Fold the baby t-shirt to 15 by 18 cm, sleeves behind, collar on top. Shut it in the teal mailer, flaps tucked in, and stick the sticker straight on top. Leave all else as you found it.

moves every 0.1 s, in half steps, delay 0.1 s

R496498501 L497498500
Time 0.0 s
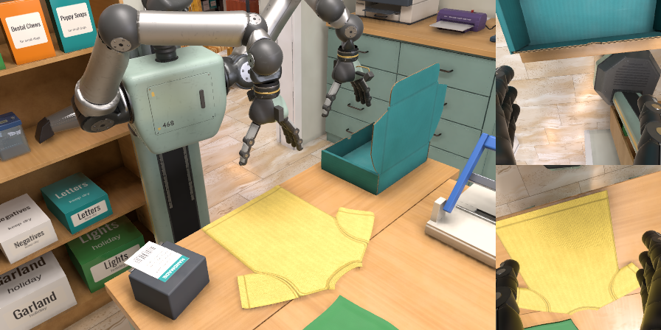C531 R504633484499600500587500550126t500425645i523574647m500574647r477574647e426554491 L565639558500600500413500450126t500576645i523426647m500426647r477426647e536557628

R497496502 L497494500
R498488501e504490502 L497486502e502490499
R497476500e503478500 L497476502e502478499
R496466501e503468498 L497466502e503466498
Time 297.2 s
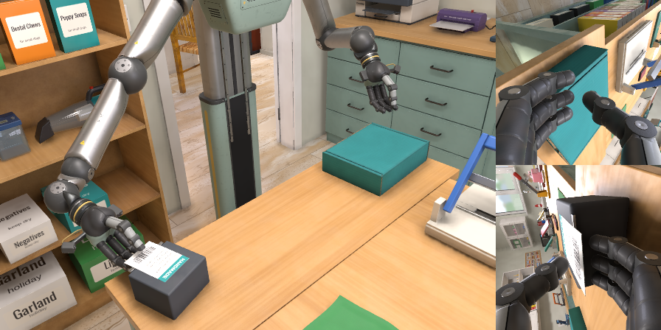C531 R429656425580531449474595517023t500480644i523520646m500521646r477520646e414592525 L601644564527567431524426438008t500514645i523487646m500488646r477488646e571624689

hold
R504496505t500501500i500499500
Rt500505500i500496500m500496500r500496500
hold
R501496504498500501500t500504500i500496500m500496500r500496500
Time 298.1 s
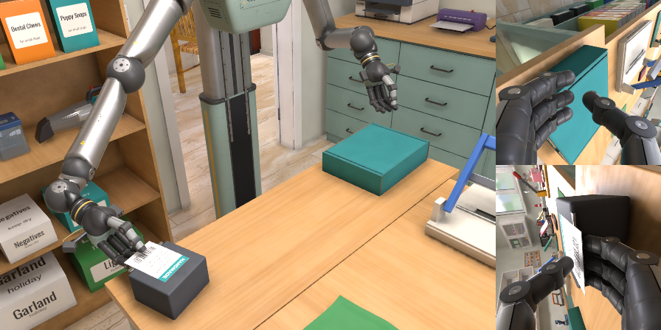C531 R430656425580531449474595516010t500486645i523513646m500514646r477514646e413592526 L601644564527567431524426438008t500514645i523487646m500488646r477488646e571624689

Rt500504500i500496500m500496500r500496500
Rt500504500i500496500m500496500r500496500
Rt500504500i500495500m500496500r500496500
Rt500504500i500495500m500496500r500496500
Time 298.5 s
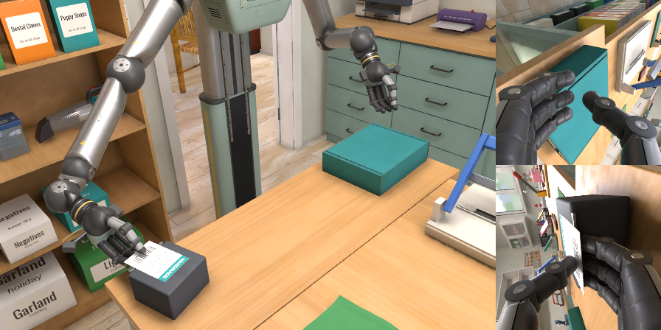C531 R430656425580531449474595516001t500491645i523509646m500510646r477509646e413592526 L601644564527567431524426438008t500514645i523487646m500488646r477488646e571624689

Rm500496500r500496500
R500496503t500501500i500500499m500499500r500501500
Rt500504498i500499499m500498499r500500499
R501496502500500500500t500507496i500498499m500497498r500498499
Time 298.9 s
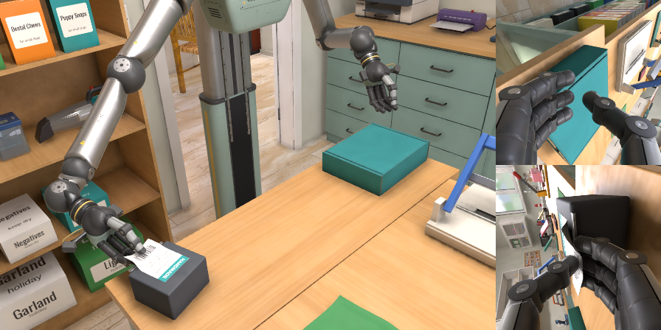C531 R430656425580531449474595516000t500492645i523505646m500508647r477507646e413592526 L601644564527567431524426438008t500514645i523487646m500488646r477488646e571624689

Rt500508496m500496498r500497499
R498494501502500503500i500497499m500495498r500497499
R500492500506500508500m500494498
R502486499507500512500
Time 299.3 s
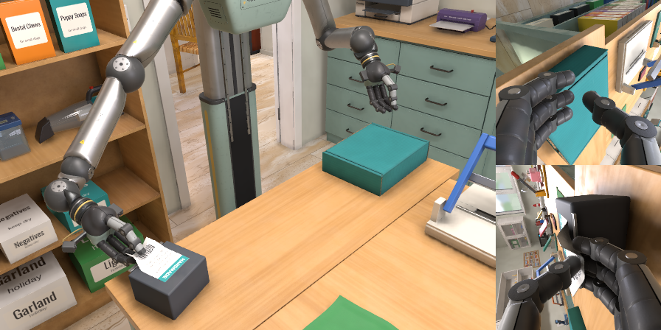C531 R430656425580533450472594518000t500494644i523503645m500509647r477504645e413591526 L601645564527567431524426438008t500514645i523487646m500488646r477488646e571624689

R501484502508500514500t500505498
R503486500510500517500m500493498
R503486500512500519500
R504482499510500517500
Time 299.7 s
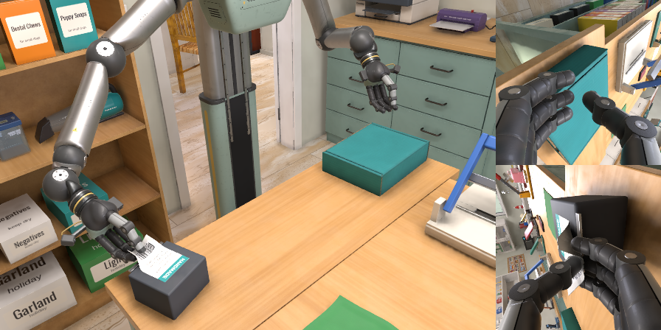C531 R430653425575547453460588525000t500495644i523502645m500509647r477504645e401576525 L601644564527567431524426438008t500514645i523487646m500488646r477488646e571624689

R503484500509500516500m500493497
R503484500507500512500
R503486500507500510500r500499500
R503486500507500510500
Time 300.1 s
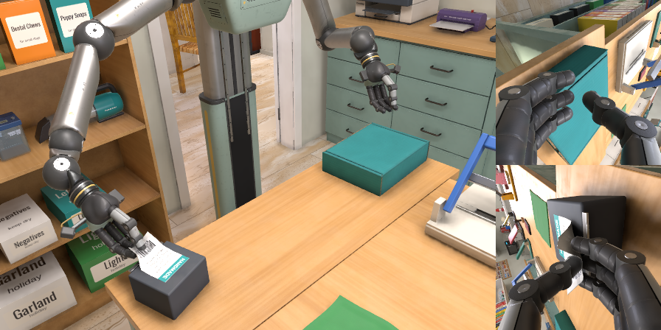C531 R431651424570556456453583530000t500495644i523502645m500509647r477504645e398568524 L601644564527567431524426438008t500514645i523487646m500488646r477488646e571624689

R504484499506500511500
R503486500503500508500
hold
hold
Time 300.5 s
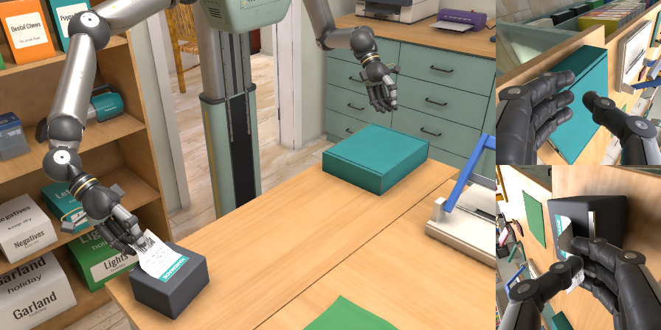C531 R432649424567562458448579533000t500495644i523502645m500509647r477503645e397562523 L601644564527567431524426438008t500514645i523487646m500488646r477488646e571624689

hold
hold
R501496502
R503492500501500502500
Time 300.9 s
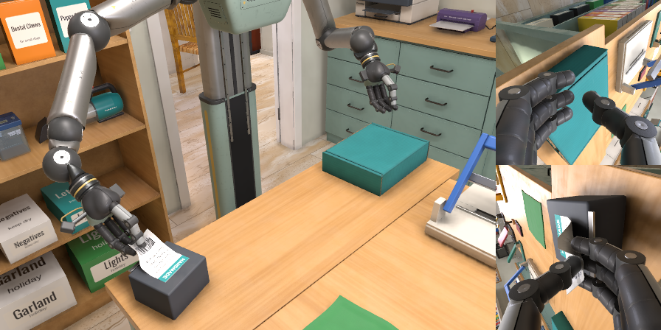C531 R432649424567562458448579533000t500495644i523502645m500509647r477503645e397562523 L601644564527567431524426438008t500514645i523487646m500488646r477488646e571624689

R503490500
R506488501501500502500
R505486504
R504484502500500503500
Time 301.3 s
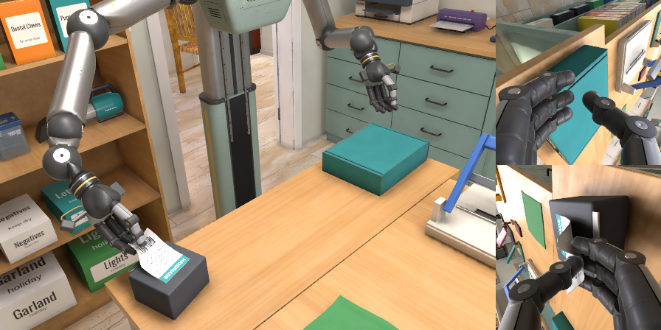C531 R432647423566563459447578534000t500495644i523502645m500509647r477503645e397560523 L601644564527567431524426437008t500514645i523487646m500488646r477488646e571624689

R502486503
R504486502
R504486502501500502500m500492497
R503486500
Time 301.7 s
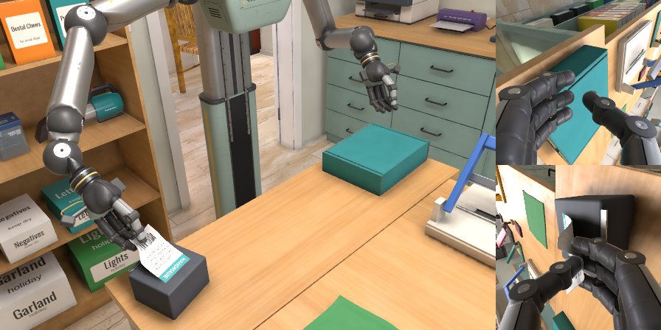C531 R433645423565564459446577534000t500495644i523502645m500509647r477503645e396559524 L601644564527567431524426438008t500514645i523487646m500488646r477488646e571624689

R503488500
R504486502
R504486502
R504486502
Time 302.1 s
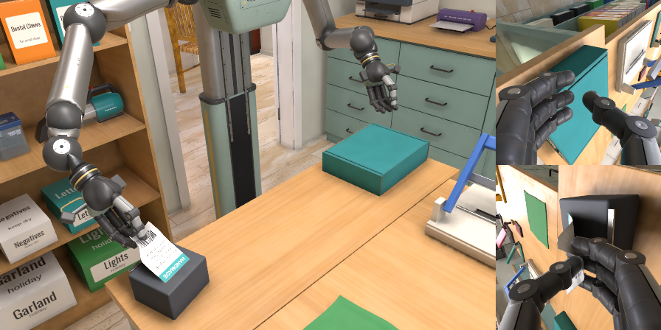C531 R434642423565564459446577534000t500495644i523502645m500509647r477503645e395557524 L601644564527567431524426438008t500514645i523487646m500488646r477488646e571624689

R504486502
R503486500
R503486500
R503486500
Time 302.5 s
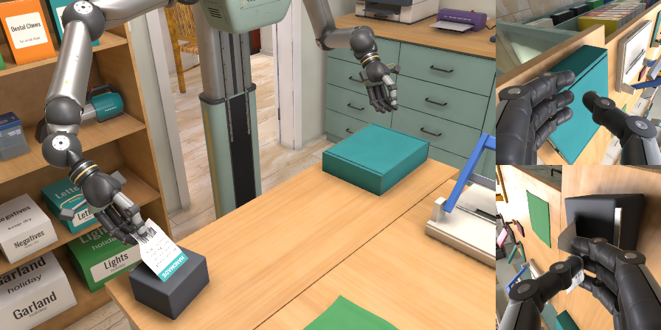C531 R434640422565564459446577534000t500495644i523502645m500509647r477503645e395556524 L601644564527567431524426438008t500514645i523487646m500488646r477488646e571624689

R502486503
R502486503
R501486502
R501486502
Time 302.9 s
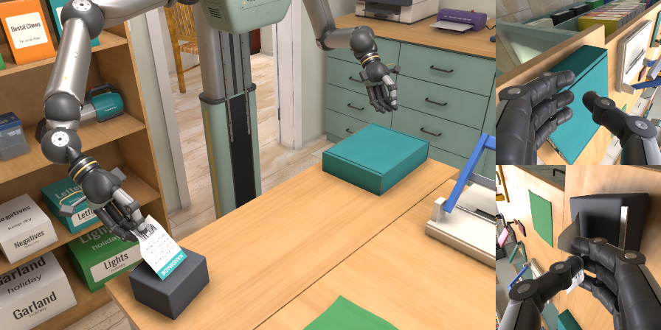C531 R435638422565564459446577534000t500495644i523502645m500509647r477503645e395555524 L601644564527567431524426438008t500514645i523487646m500488646r477488646e571624689

R502484503t500504499m500491496
R501486504
R500486503
R500486503
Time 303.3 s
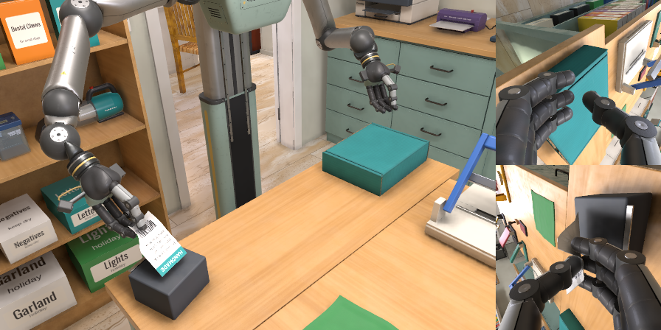C531 R435635422565564459446577534000t500495644i523502645m500509647r477503645e394554525 L601644564527567431524426438008t500514645i523487646m500488646r477488646e571624689

R501486504
R501486504
R501486504
hold
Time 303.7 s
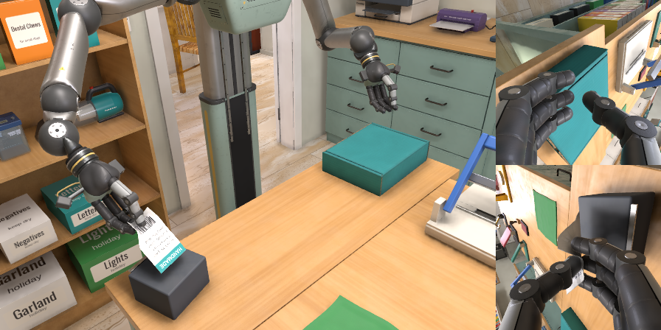C531 R435632422565564459446577534000t500495644i523502645m500509647r477503645e393552525 L601644564527567431524426438008t500514645i523487646m500488646r477488646e571624689

R500496503
hold
hold
R506496508
R512494513
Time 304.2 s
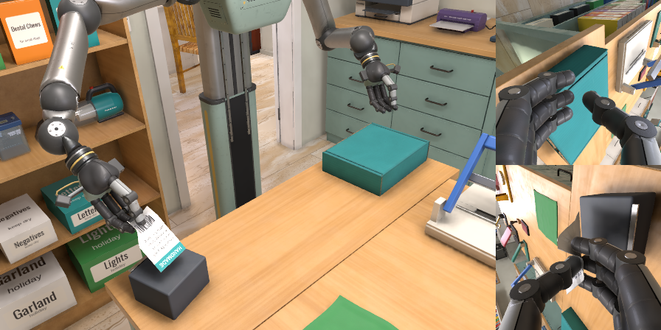C531 R435632422565564459446577534000t500495644i523502645m500509647r477503645e393552525 L601644564527567431524426437008t500514645i523487646m500488646r477488646e571624689

R519494518
R525494524500502500500
R532492529
R538490534500502500500
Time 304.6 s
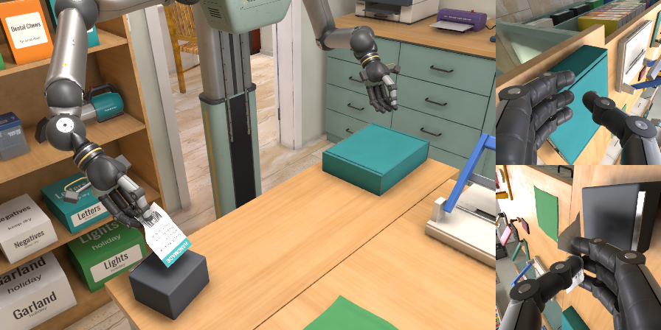C531 R439632425564564458446577535000t500495644i523502645m500509647r477503645e391549527 L601644564527567431524426438008t500514645i523487646m500488646r477488646e571624689

R544490539
R552490543500502500500
R559490549
R564492552500504500500i500499500m500490496
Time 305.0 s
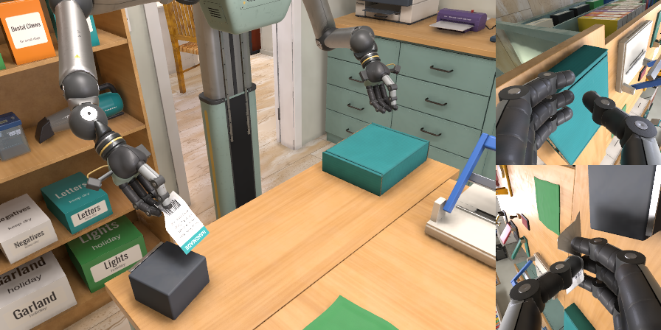C531 R449630433563565457446576536000t500495644i523502645m500509647r477503645e388545530 L601644564527567431524426438008t500514645i523487646m500488646r477488646e571624689

R567494553
R563496551502502499500
R537498532502502499500 Le533484508
R512498513e497506502 L498498501e568466514
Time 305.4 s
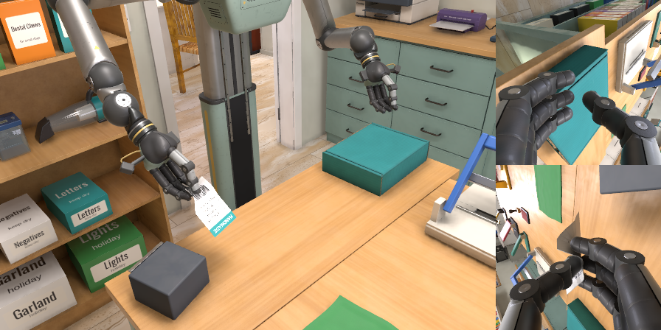C531 R463629443563565456447576537000t500495644i523501645m500508647r477503645e386541533 L601644564527567431524426438008t500514645i523487646m500488646r477488646e571624689

Le581456515
L500500503e577454510
Le572452506
Le566450501
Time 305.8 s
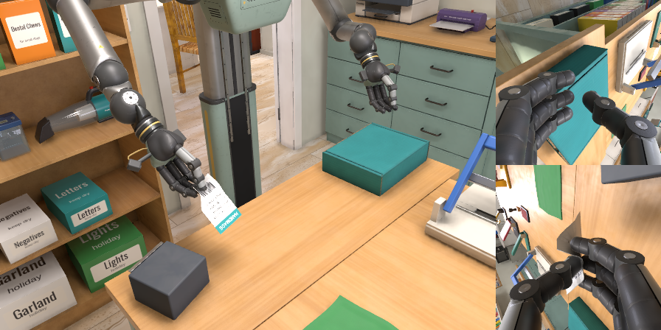C531 R464629445562565456448576538000t500495644i523501645m500508647r477503645e386542533 L601644564528567431524426438008t500514645i523487646m500488646r477488646e587616692

Le563450498
L498500504e558452494
Le553452491
Le549454489
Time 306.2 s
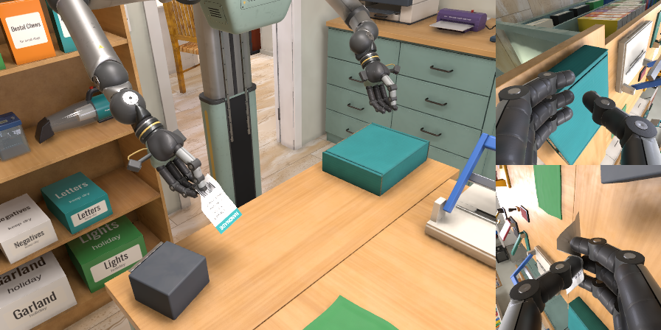C531 R464629445562565456448576538000t500495644i523501645m500508647r477503645e386542533 L601644564528567431524426438008t500514645i523487646m500488646r477488646e601605692

Le544456485
Le541456485
Le535458484
Le532460483
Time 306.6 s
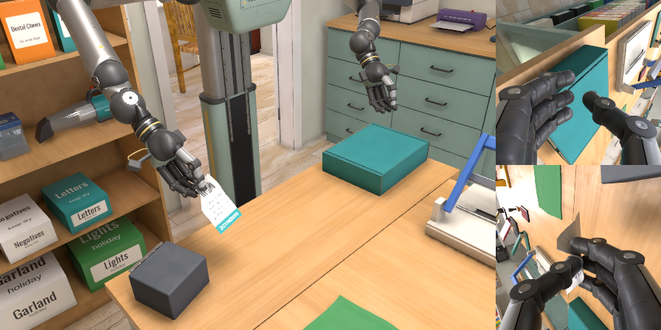C531 R464629445562565456448576538000t500495644i523501645m500508647r477503645e386542533 L601644564528567431524425438008t500514645i523487646m500488646r477488646e611595690

L501500504501500502500e531460482
Le528462481
L500500503e526464481
Le524464479
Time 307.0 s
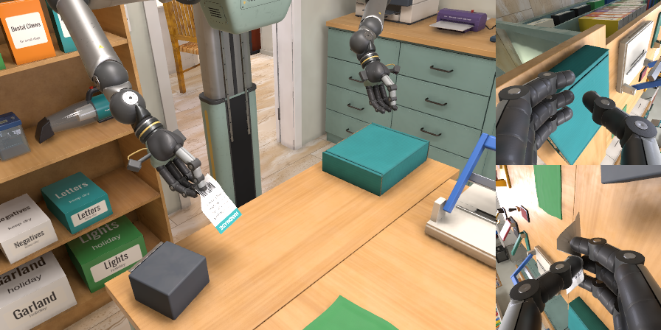C531 R464629445562565456448576538000t500495644i523501645m500508647r477503645e386542533 L601644564528567431525426438008t500514645i523487646m500488646r477488646e617586686

Le522464479
Le520466480
Le520464477
Le519464476
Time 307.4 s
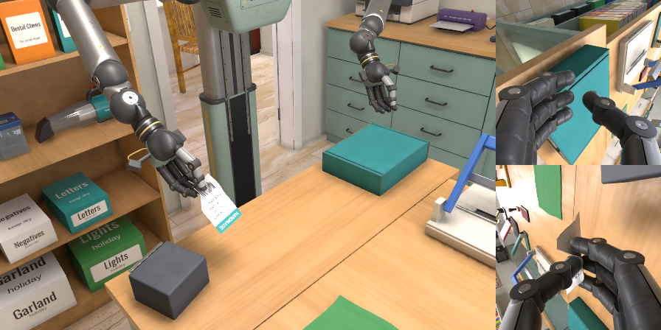C531 R464629445562565456448576538000t500495644i523501645m500508647r477503645e386542533 L601644564528567431524426438008t500514645i523487646m500488646r477488646e622578682

Le516464475
L498500504e515464474
Le515464474
Le514464472
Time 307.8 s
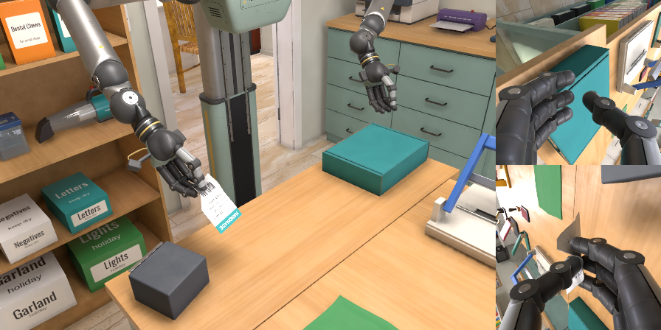C531 R464629445563565456448576538000t500495644i523501645m500508647r477503645e386542533 L601644564528567431524426438008t500514645i523487646m500488646r477488646e626570677

Le513460468
Le512460466
R501498504 Le511458464
R523498520498502501500 L501498502501500502500
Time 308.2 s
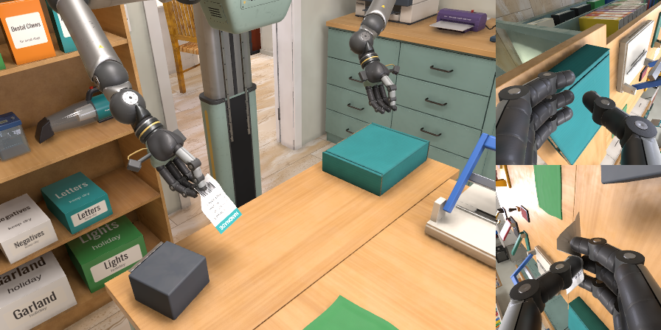C531 R464629445562565456448576538000t500495644i523501645m500508647r477503645e386542533 L601645564527567431524426438008t500514645i523487646m500488646r477488646e629559668

R551498542 L503498498504498502500
R566498555500504500500 L502498496505496504500
R567496557500504500500 L501496492505496504500
R565498557500504500500 L503498490507496502500
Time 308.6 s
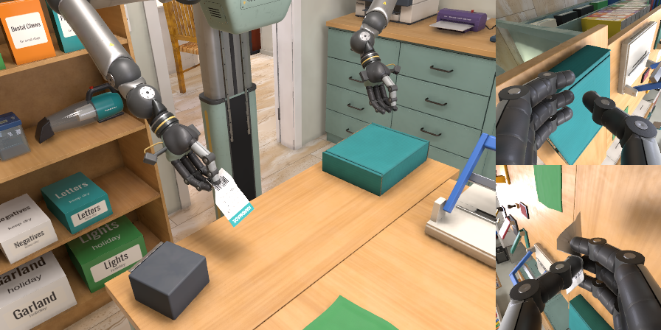C531 R473629452561565455448576539000t500495644i523501645m500508647r477503645e386542533 L601644563527569433527427436008t500514645i523487646m500488646r477488646e630558666

R566498555500504500500 L503496488508496504500
R566498555500504500500 L504494485509496506500
R565498554 L504496485509494506500
R566500555499504498500 L505496484509494506500
